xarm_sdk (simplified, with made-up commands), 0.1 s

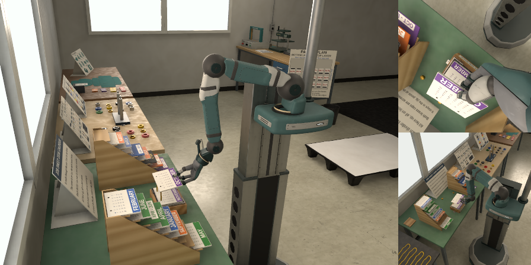R -61 -472 971, -14 -96 -25, -6 26 -96, 0, tips 15 40 124, 21 54 125, 4 55 125. Base. Camera 1230 -821 1750, -87 31 -38, 32 95 2
arm.set_servo_cartesian([-60.8, -472.1, 970.9, -104.4, -5.1, 173.2])
arm.set_gripper_position(0)
arm.move_thumb(15.1, 40.3, 124.1)
arm.move_index(21.2, 54.2, 125.5)
arm.move_middle(4.4, 55.2, 124.5)
base.move(0.0, 0.0, 0.0)

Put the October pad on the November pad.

arm.set_servo_cartesian([-61.8, -472.3, 968.3, -104.3, -5.2, 173.2])
arm.move_thumb(17.4, 59.3, 116.6)
arm.move_index(20.4, 42.9, 120.8)
arm.move_middle(4.7, 49.5, 121.5)
base.move(-0.3, 0.0, 0.0)
